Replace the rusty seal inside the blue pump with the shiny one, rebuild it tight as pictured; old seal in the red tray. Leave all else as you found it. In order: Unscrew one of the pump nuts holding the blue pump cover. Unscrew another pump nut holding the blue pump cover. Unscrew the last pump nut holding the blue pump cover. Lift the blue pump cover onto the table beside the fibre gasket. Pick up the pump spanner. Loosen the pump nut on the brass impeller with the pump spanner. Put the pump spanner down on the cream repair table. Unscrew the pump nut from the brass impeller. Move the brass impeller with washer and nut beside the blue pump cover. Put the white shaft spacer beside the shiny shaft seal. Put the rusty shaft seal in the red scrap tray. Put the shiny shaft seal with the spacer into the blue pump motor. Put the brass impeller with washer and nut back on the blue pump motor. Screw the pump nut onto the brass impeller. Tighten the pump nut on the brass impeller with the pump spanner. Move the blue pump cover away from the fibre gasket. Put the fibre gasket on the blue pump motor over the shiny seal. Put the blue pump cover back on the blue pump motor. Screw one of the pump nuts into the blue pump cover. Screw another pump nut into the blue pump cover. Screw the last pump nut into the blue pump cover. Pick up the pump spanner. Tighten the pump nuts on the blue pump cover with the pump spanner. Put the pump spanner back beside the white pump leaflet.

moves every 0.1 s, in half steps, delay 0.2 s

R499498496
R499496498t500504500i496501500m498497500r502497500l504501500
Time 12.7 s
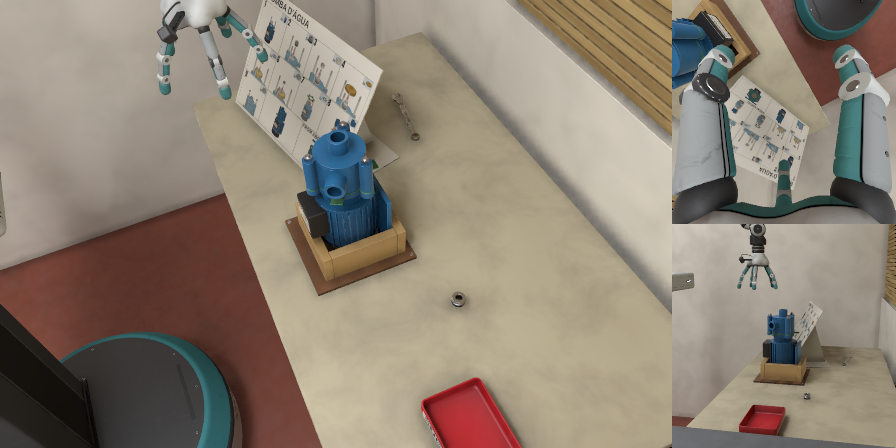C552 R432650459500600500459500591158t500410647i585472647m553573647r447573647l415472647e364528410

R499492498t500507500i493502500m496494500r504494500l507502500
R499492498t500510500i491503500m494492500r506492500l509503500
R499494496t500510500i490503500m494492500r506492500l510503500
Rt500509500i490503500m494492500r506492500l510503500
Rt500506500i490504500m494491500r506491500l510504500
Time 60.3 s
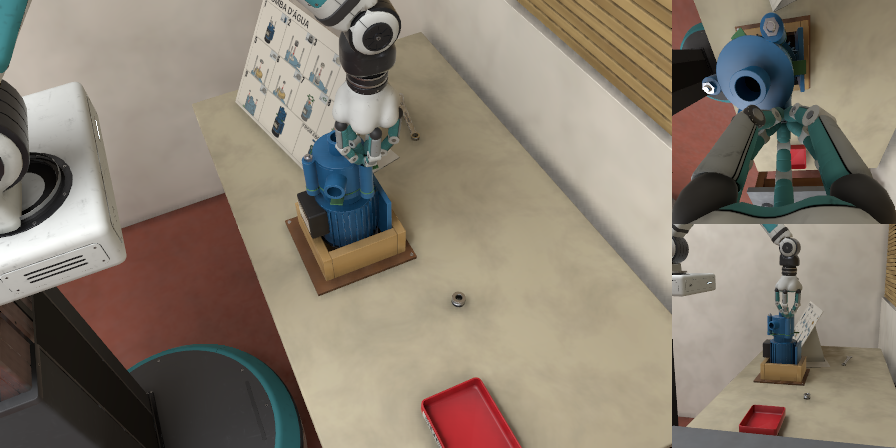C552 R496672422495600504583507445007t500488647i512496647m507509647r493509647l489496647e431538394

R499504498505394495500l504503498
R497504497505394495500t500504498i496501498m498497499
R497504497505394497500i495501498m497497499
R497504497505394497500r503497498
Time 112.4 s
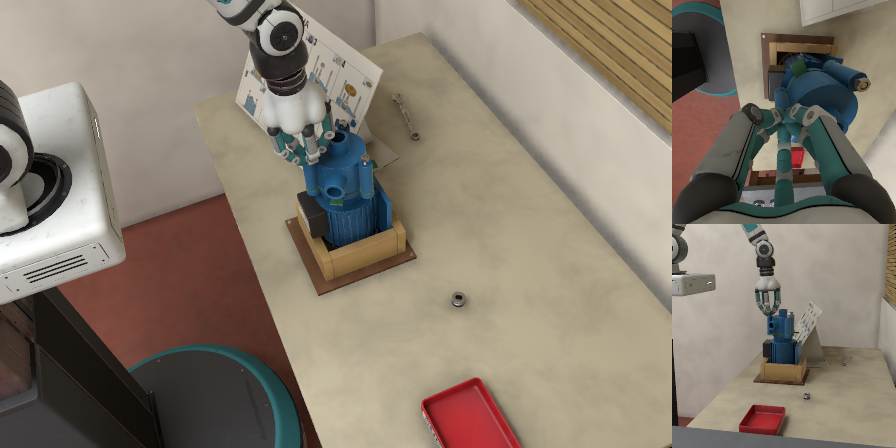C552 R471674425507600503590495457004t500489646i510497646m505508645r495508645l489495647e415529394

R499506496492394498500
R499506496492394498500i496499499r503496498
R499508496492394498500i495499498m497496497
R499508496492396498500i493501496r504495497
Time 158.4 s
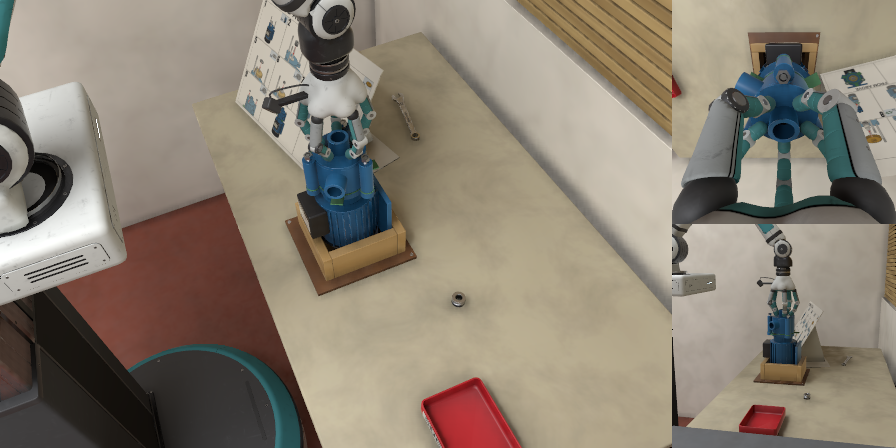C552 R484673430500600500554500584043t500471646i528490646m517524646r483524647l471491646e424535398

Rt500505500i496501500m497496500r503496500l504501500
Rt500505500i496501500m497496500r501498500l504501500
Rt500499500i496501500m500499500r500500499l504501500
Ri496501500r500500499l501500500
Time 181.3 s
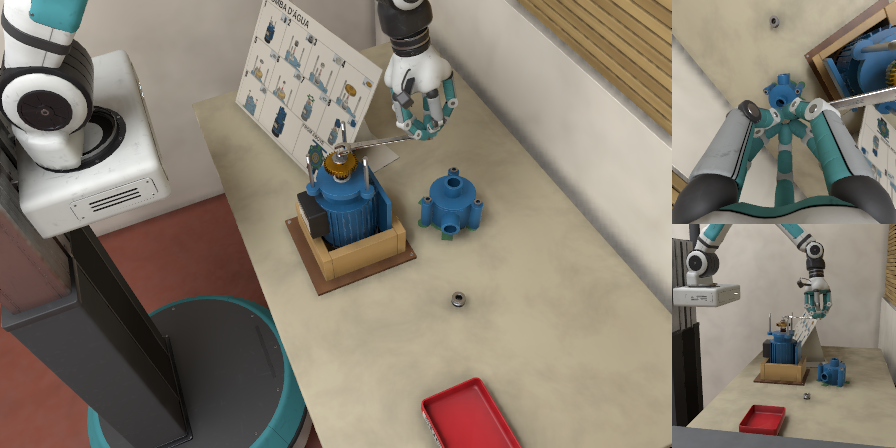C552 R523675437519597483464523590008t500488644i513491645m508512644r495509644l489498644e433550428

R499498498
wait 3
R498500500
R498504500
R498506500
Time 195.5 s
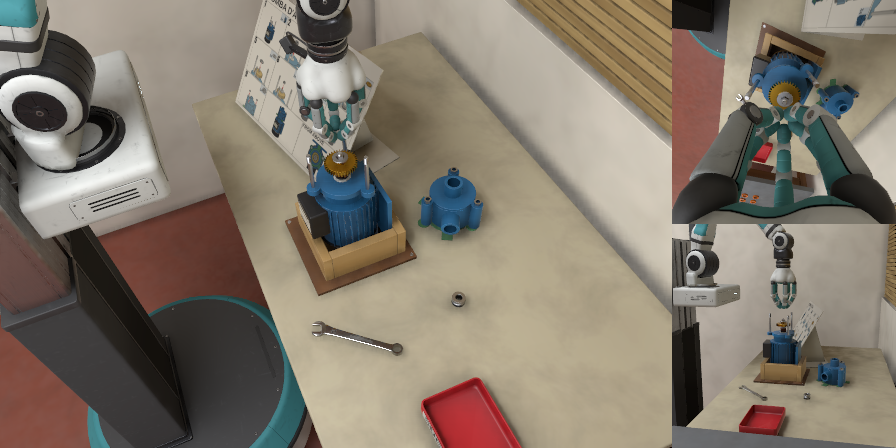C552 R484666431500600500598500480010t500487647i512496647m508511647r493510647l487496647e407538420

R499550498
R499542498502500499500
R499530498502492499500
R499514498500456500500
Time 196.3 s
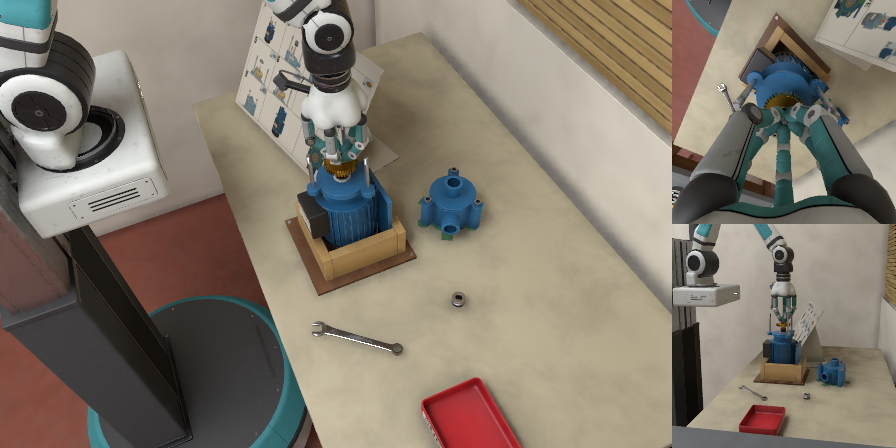C552 R485679430500600500598500521011t500487647i513497647m508511647r492511647l487496647e417541421

R499504498500394500500i499498499r502499499
R499504498500394500500m500498499l501501499
R499504498500394500500i498498499
R499504498500394500500r503499498
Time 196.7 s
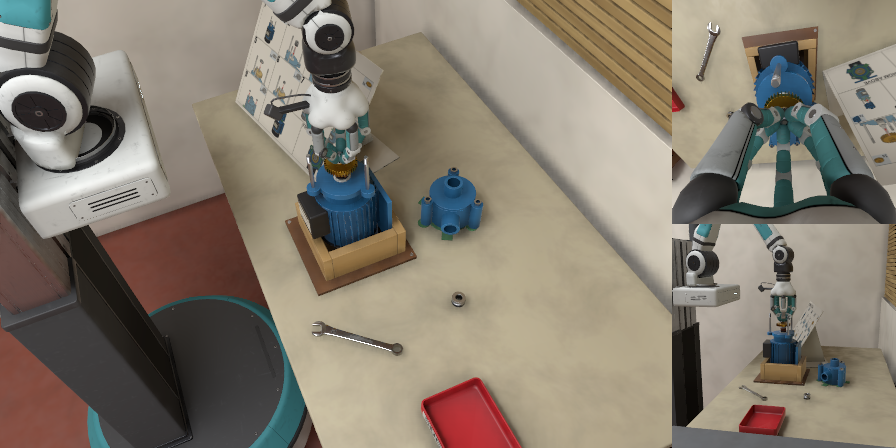C552 R485679430500600500555500583011t500487647i513497647m507511647r491511647l488495647e417541421

R499504498500394498500t500502499i497498499r503498498
R497504497500396498500m501497500l501502500
R499502496498396500500i497498500r503498498
R499502496498394500500i497498500r504497498
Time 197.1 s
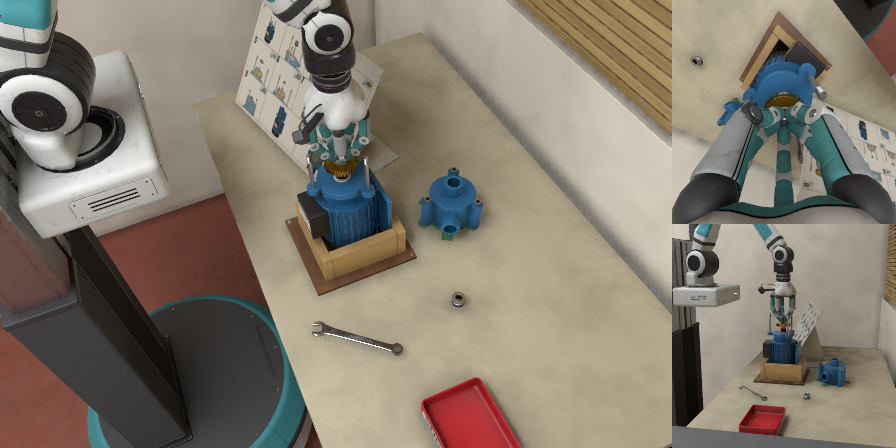C552 R485679430500600501481499598011t500487647i513497646m507511646r491511647l488496646e417541421

R499504498500394500500
R499504498500394500500i497499499m501496499
R499504496500394500500r504496497
R499504496500408500500r504496498
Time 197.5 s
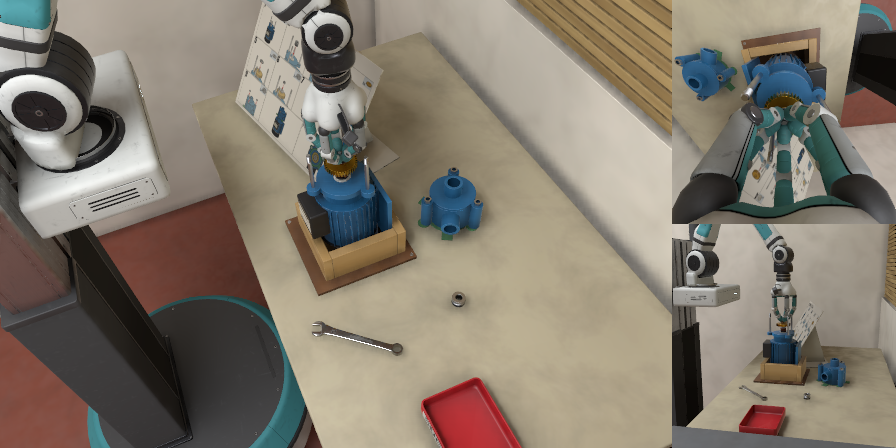C552 R485679431500600500418500557010t500487647i512495647m507511647r492511647l488496647e417541421

R499504498500446500500
Ri497500499m501496499
R499504496l502501499
hold
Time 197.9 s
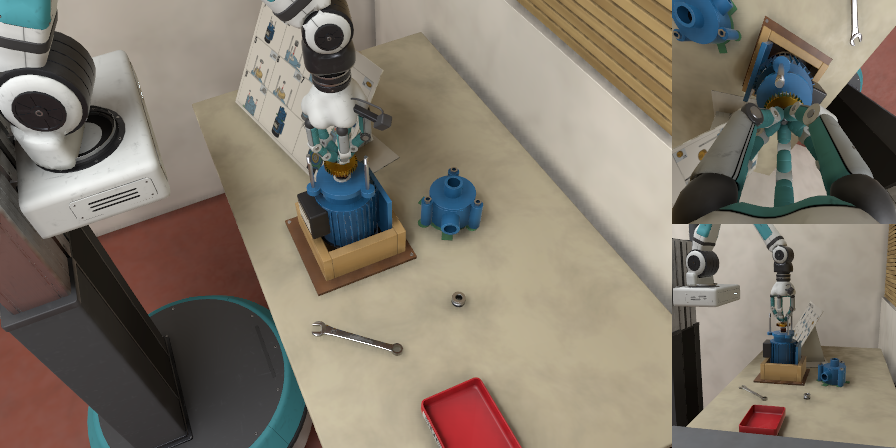C552 R485679431500600500400500507009t500487647i512495647m507510647r493510647l488496647e417541421

R499502496t500502499r504496497
R499494496
R499488496500512500500l502501498
R499488498500552500500i497501498m500497498
R499494498500590500500t500501500i500501499m499500499r500499499l501501499
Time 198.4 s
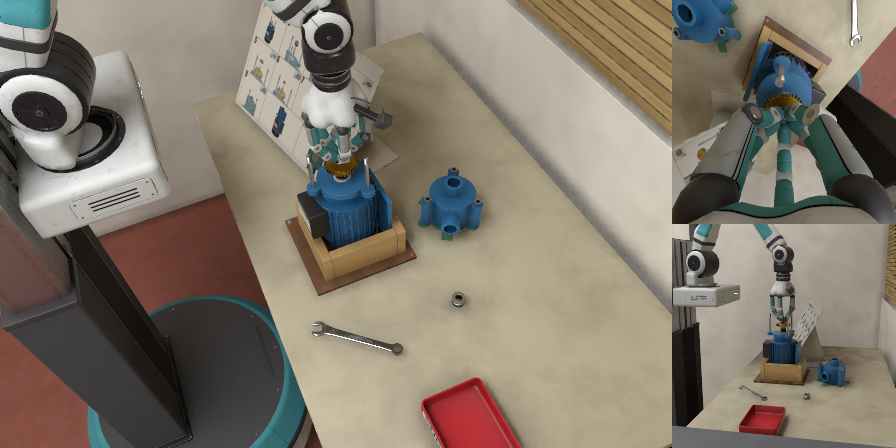C552 R485678430500600500400500508008t500487647i512495647m509509647r494510646l487496647e416541421

R499498498500604500500t500500501i500501500m499501500r498501501l500500501
R499500498500606500500t500499500i500501500m499501500
R498498500500606500500m499501500
R498498500500608500500
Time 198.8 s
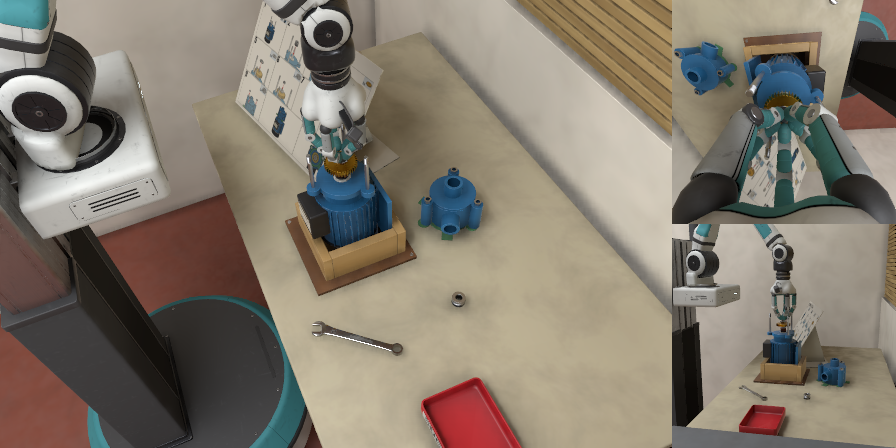C552 R485677430500600500425500566008t500487647i512495647m509510647r494509646l487496647e415540420

R498498500500608500500t500501500l501500499
R499500498500606500500t500501500
R499500498500606500500
R500498498502606500500
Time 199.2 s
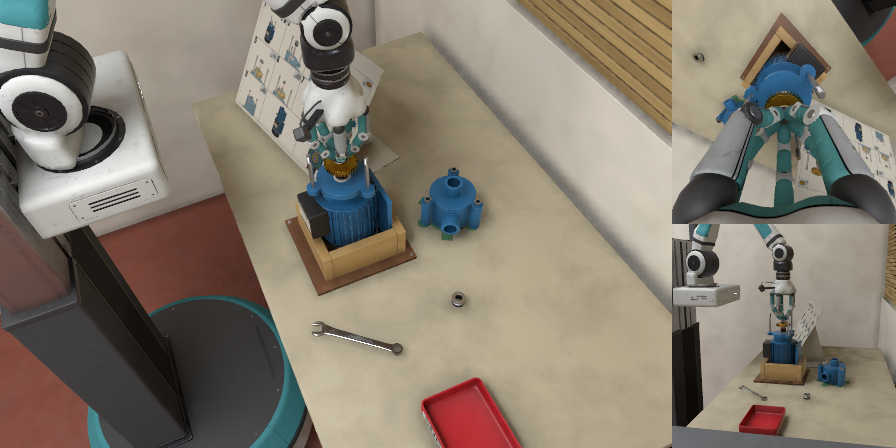C552 R484677430500600500495500600009t500487647i512496647m508510647r493510647l488496647e415540421

R500498500502606500500
R499498498500608500500
R499500498500608500500
R498500500500606500500
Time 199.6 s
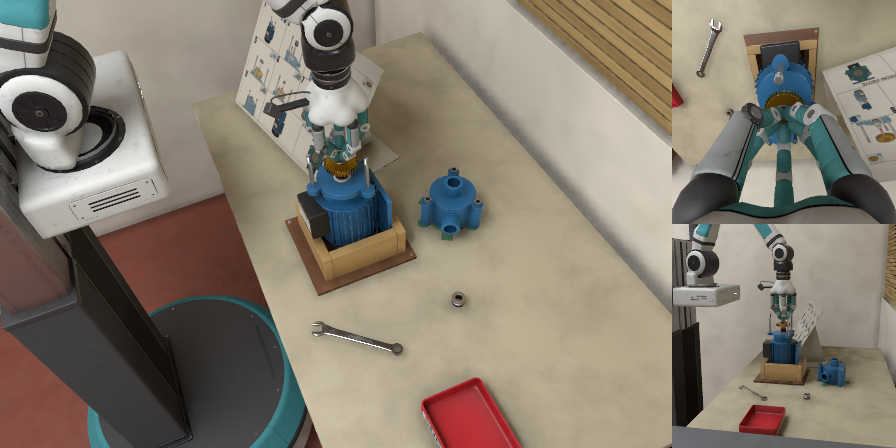C552 R485677430500600500568500573009t500487647i512496647m508510647r493510647l488496647e415540421

R498498500500606500500
R499498498502606500500
R499498498502608500500
R499500498500608500500
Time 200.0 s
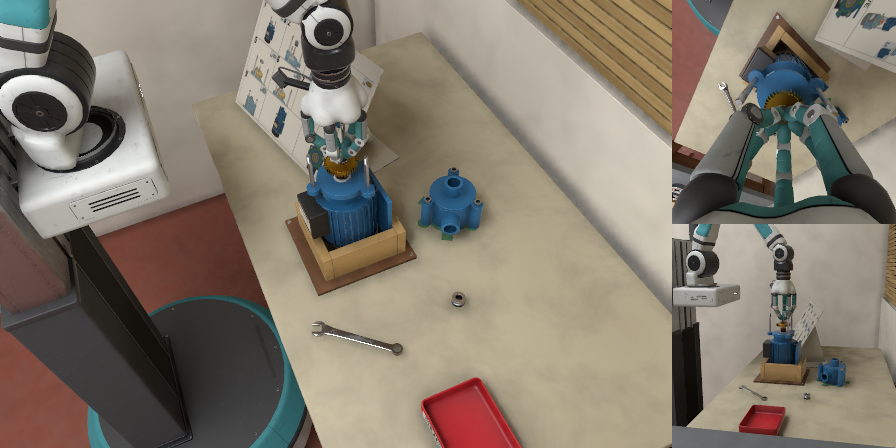C552 R485677430500600500600500503009t500487647i512496647m508510647r493510647l488496647e415540421

R499498498500606500500
R499498498500606500500
R499498498500606500500
R498500500500606500500
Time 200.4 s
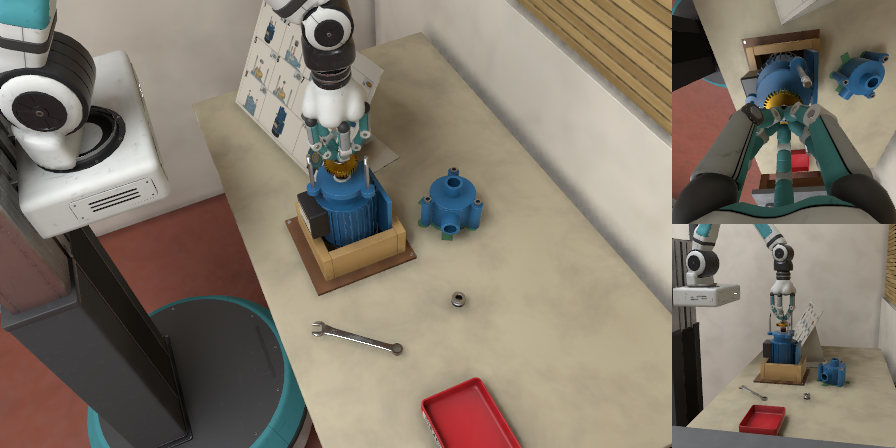C552 R485677430500600500572500430009t500487647i512496647m508510647r493510647l488496647e416540421

R498500500500608500500
R498498500500608500500
R499498498500606498500
R499498498500606498500
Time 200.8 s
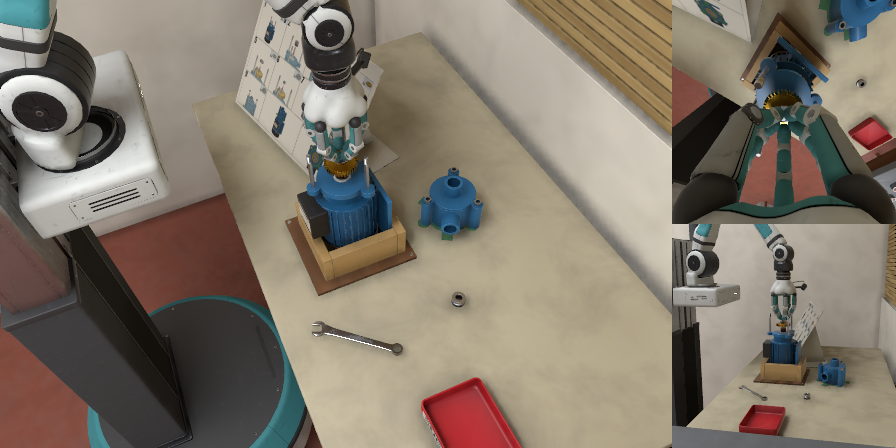C552 R485677430500600500500500400009t500487647i512496647m508510647r493510647l488496647e416541421

R499498498500606500500
R499498498500606500500
R498500500500604500500
R498500500500572500500
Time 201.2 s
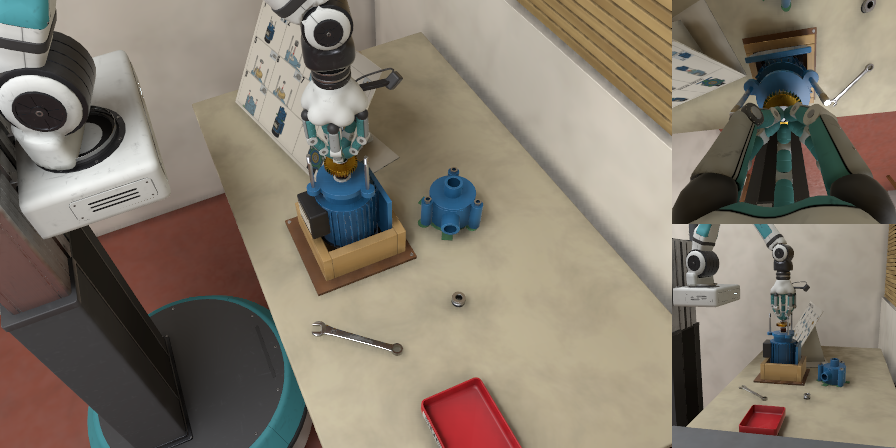C552 R485677430500600500429500430009t500487647i512496647m508510647r493510647l488496647e415540421

R499498498500530500500
R499498498
hold
hold
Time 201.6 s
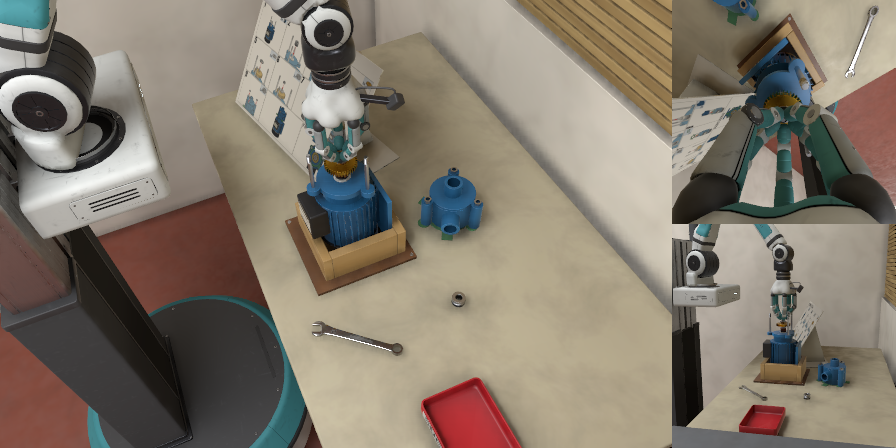C552 R485677430500600500406500466009t500487647i512496647m508510647r493510647l488496647e415540421

R498506500
R499514498500496500500
R499512498500464500500
R499506498500424500500
R499504498500402500500m499499500
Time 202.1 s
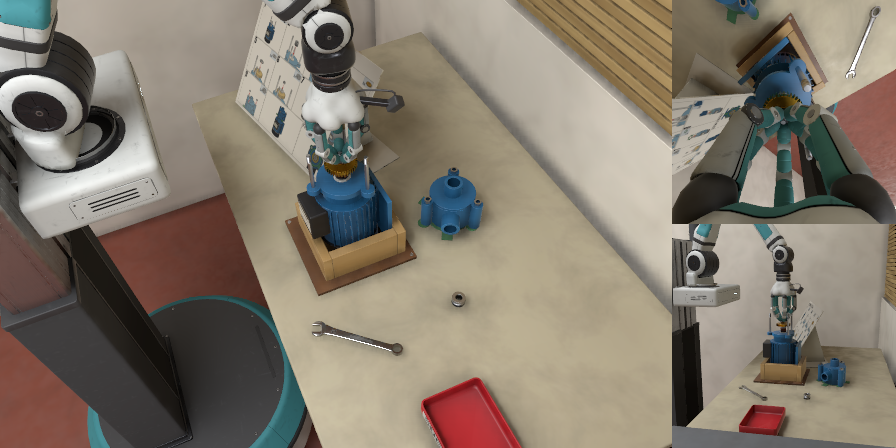C552 R485679430500600500408500461010t500487647i512496647m508511647r493510647l487496647e417541421

R499504498500394500500
R499504498500394500500l501502500
R499504498500394500500
R499504498500394500500
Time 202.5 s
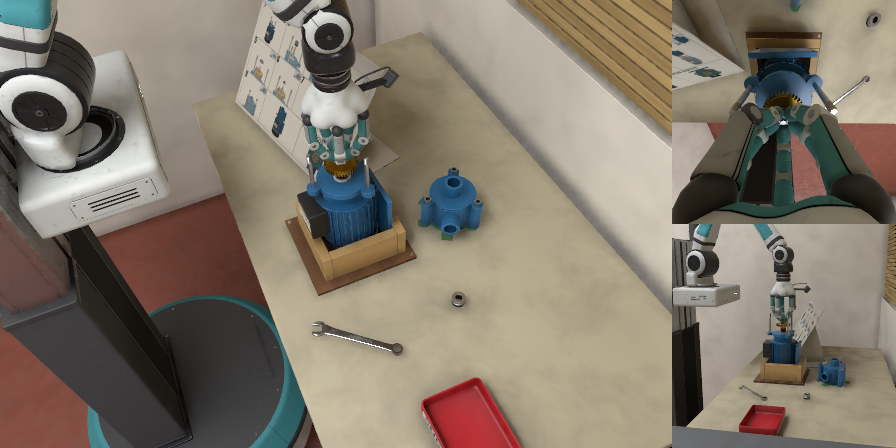C552 R485679430500600500456500410010t500487647i512496647m507511647r492510647l488495647e417541421

R499504498500394500500t500502499l501503499
R499504496500394500500m499499499
R499504496500394500500i498500499
R499504498500394500500r502500500
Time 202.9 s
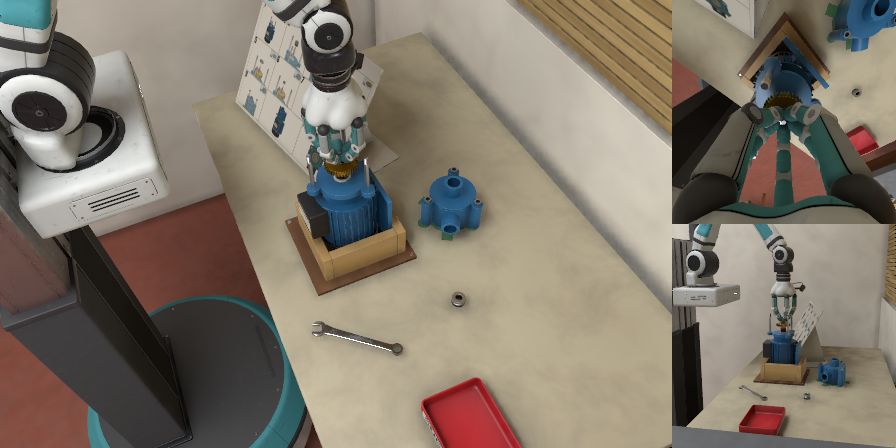C552 R485679430500600500531500405010t500487647i513496647m507511647r492510647l488495647e417541421

R499504498500392500500m499498499l502503499
R499504496500392500500r502499499l502503499
R499504496500394500500t500502499l502503499
R499504498500394500500t500503499l502503499
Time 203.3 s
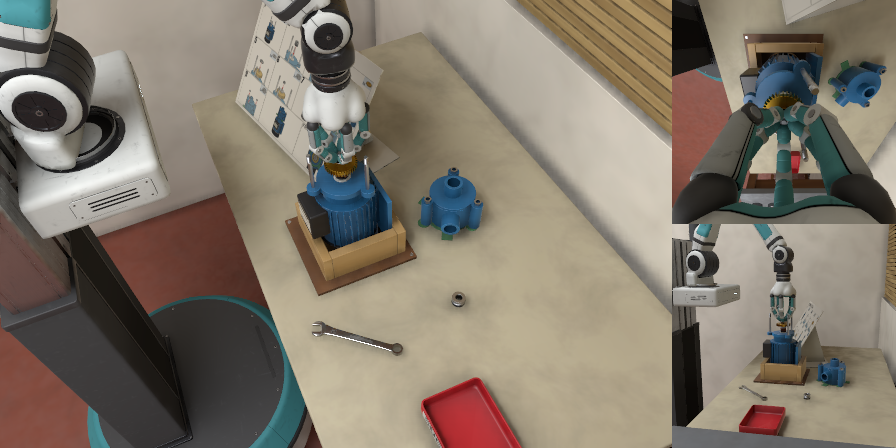C552 R485679430500600500589500455010t500487647i513496647m508511647r492511647l487496647e417541421

R499504498500394500500i497500499
R499504496500394500500l502503499
R499504496500394500500
R499504498500394500500
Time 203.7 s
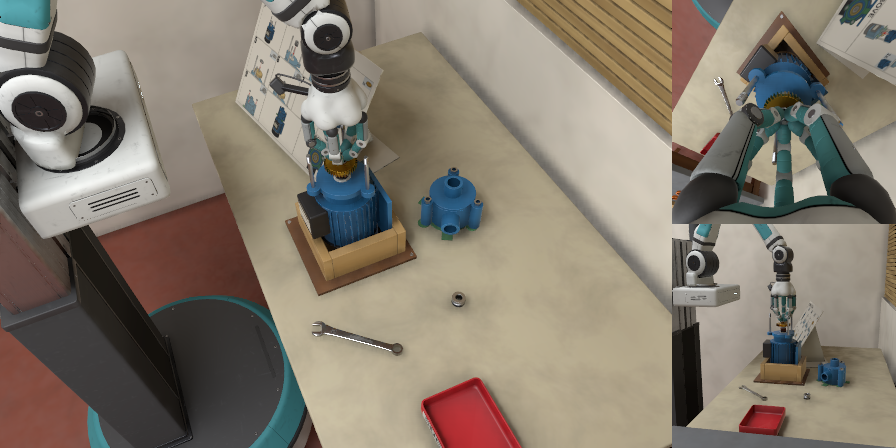C552 R484679430500600500595499531010t500487647i513496647m508511647r493511647l488496647e417541421

R499504498498394500500m498497498r501498499
R499504498498394500500r501497499
R499504498500394500500t500502498i497500498
R501504496500394500500m497497498l503502498
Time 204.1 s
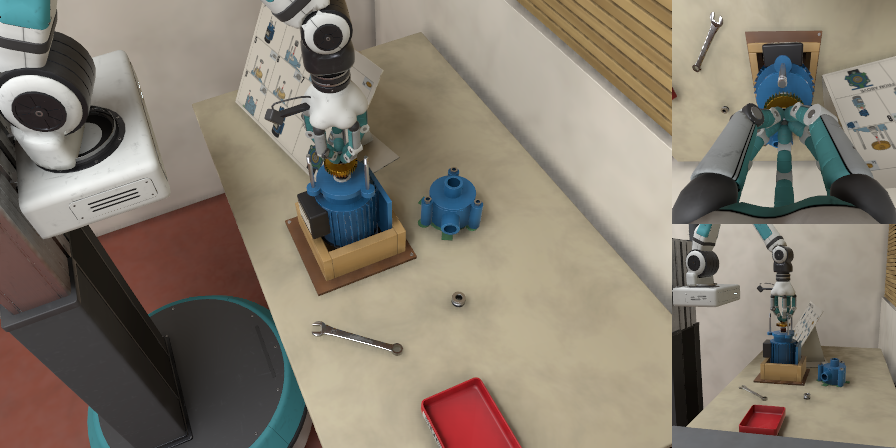C552 R484679430501600500546500589010t500488647i513496647m508511647r492511647l488497647e417541421

R499504496500394500500i497500498
R499504498500394500500t500502499m497496498
R499504498500394500500i496499499r502497498
R499504498498392500500
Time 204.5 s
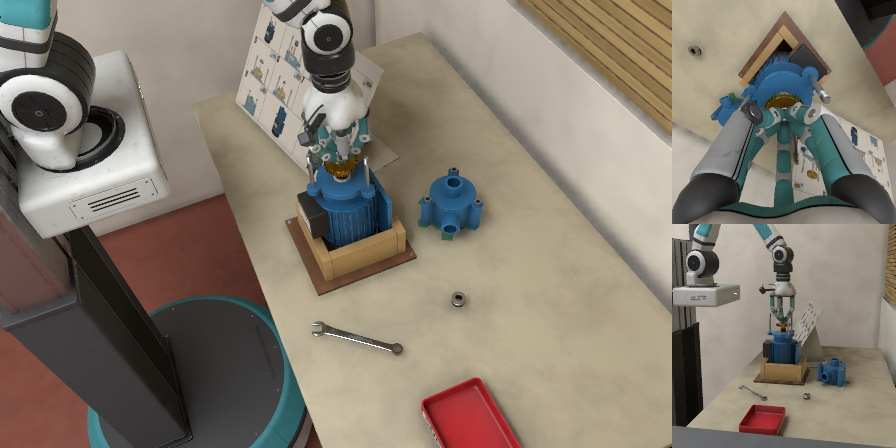C552 R485679430500600501470500595010t500488646i512496646m507511647r492511647l488497647e417541421

R499504498498392500500r503497498
R499504498500394500500l503502498
R499504496500400500500t500502500r503496499
R499504496500434500500m498496499l504502499
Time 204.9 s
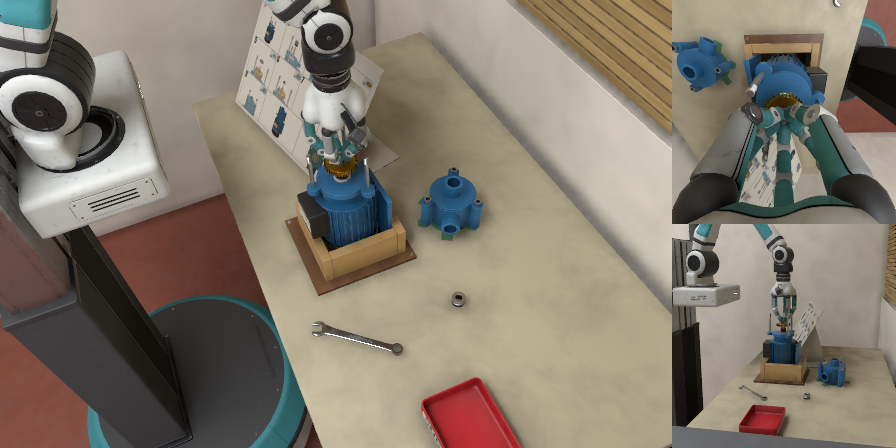C552 R485679430500600500411500546010t500487646i512496647m507511647r492511647l487496647e417541421

R499504498500472500500i497500499m498495498r504496498
Rl505502498
hold
R499504496
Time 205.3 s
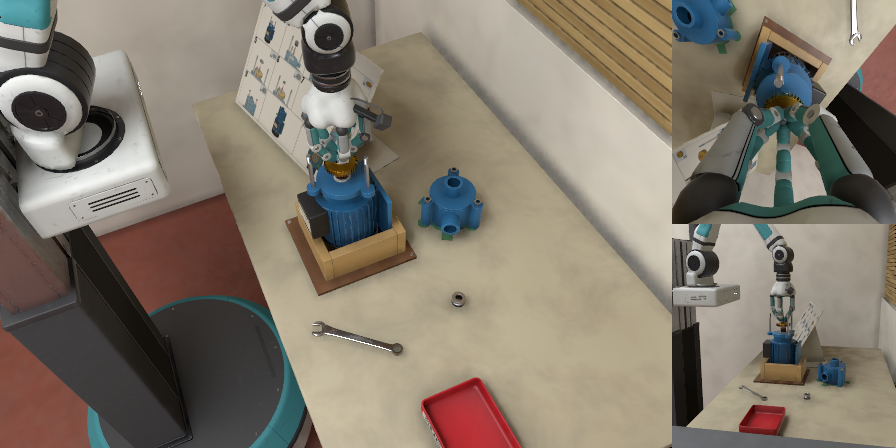C552 R484679430500600500400500509010t500487647i512496647m507510647r492510647l487496647e417541421

R499496496t500503498
R499490496500504500500r504496497
R499490496500540500500i497501498l505503497
R499494498500580500500t500501499i499501499m499498498
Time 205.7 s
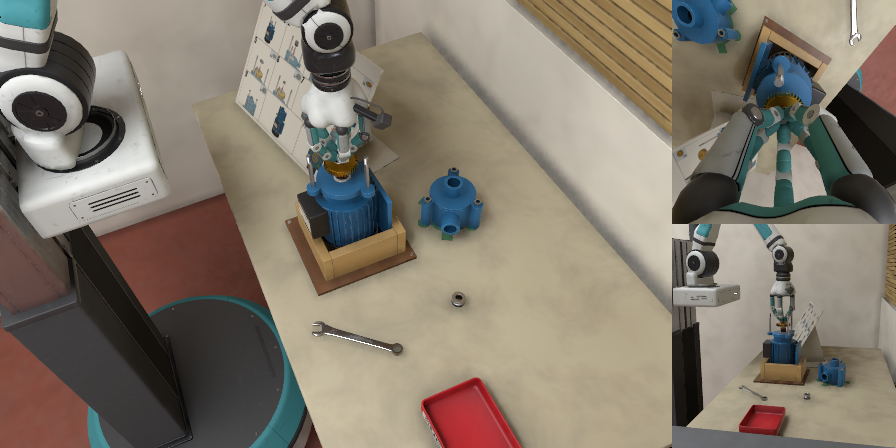C552 R484678430500600500400500509009t500487647i512496647m507510647r492510647l487496647e416541421

R499498498500600500500t500499500i501500500m500501500r500499500l501500499
R500498500500604500500r499500500l499500500
R500498500500604500500r499501500
R499498498500604500500m500501500
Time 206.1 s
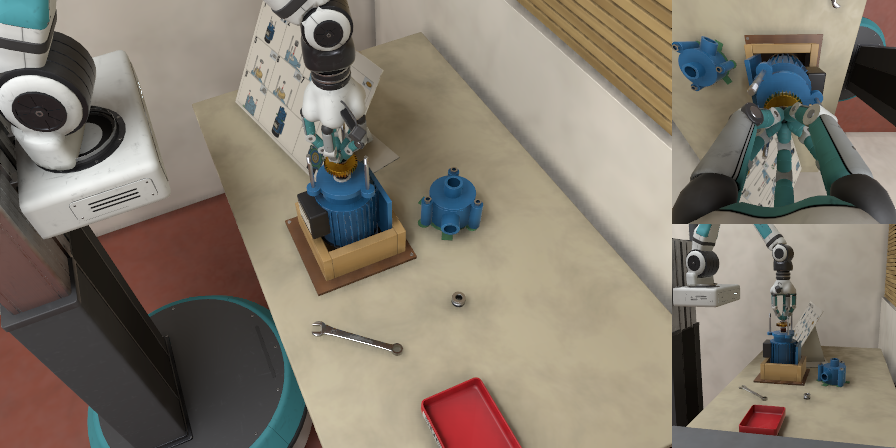C552 R485677430500600500422500562008t500487646i512496647m508509646r493510646l489496646e415540420

R499500498500604500500
R499500498500606500500
R498498500500606500500
R498498500500604500500
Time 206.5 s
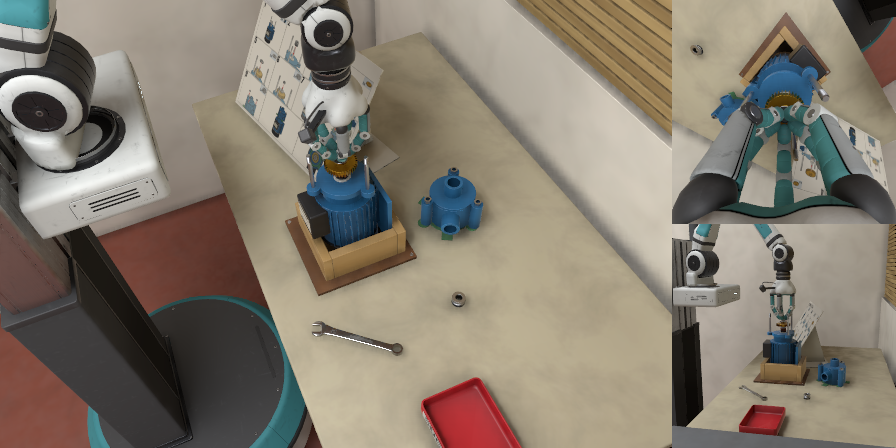C552 R485677430500600500488500599010t500487646i512496647m508510646r492511646l488496647e415540421

R499498498500604500500
R499500498502604500500
R499500498502604500500
R499498498500604500500
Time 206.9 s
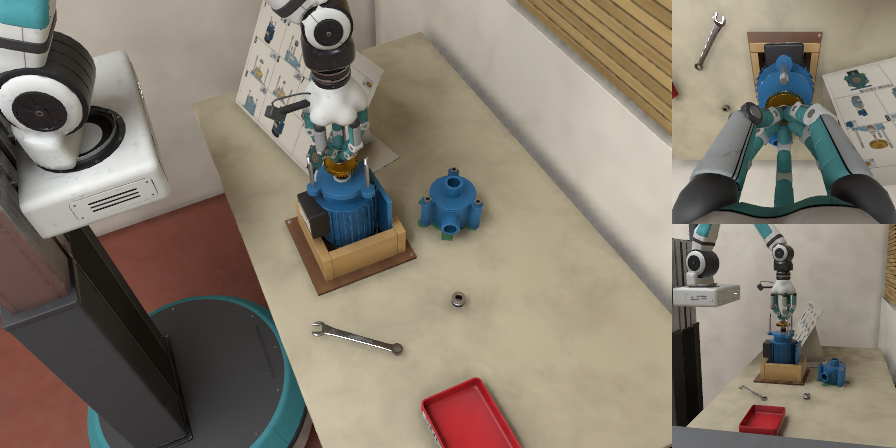C552 R485677430500600500561500579010t500487646i512496647m508510646r492511646l488496646e415540421

R499498498500606500500
R498498500500606500500
R498500500500604500500
R498498500500604500500
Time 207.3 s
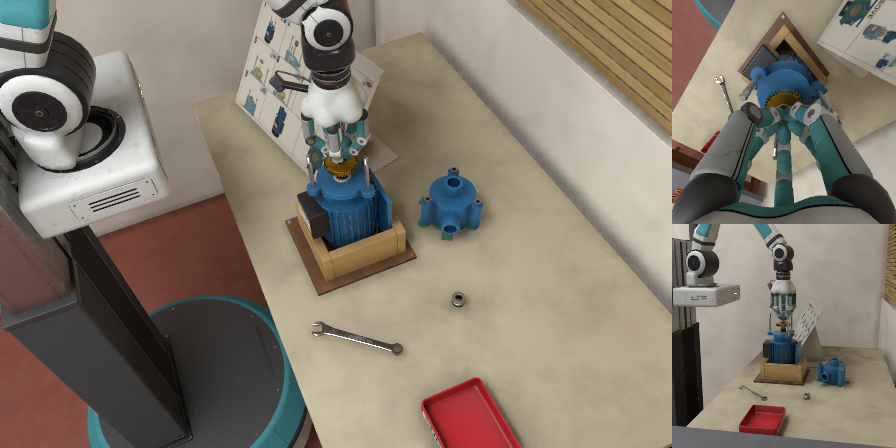C552 R485677430500600500599500512010t500487646i512496647m508510646r492511646l488496646e415540421

R499498498500604500500
R499498498500604500500
R499500498500606500500
R499500498500606498500
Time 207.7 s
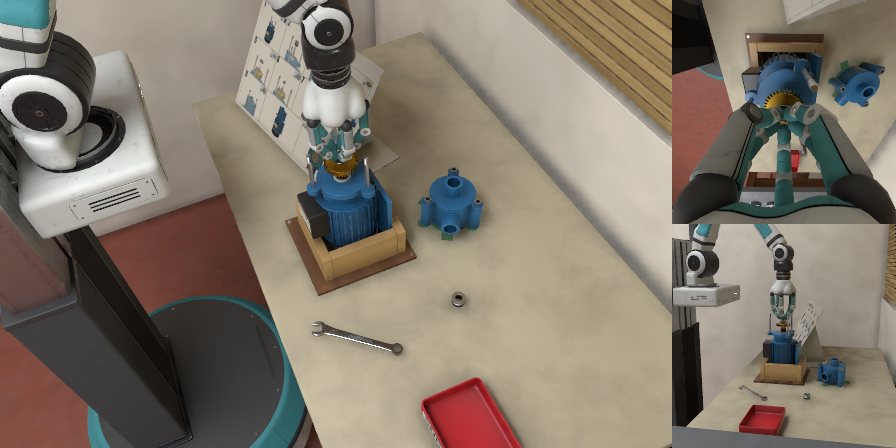C552 R485677430500600500580500439010t500487646i512496647m508510646r492511646l488496646e415540421

R499498498500604498500
R498498500502604500500
R498498500502604500500
R499500498500604500500
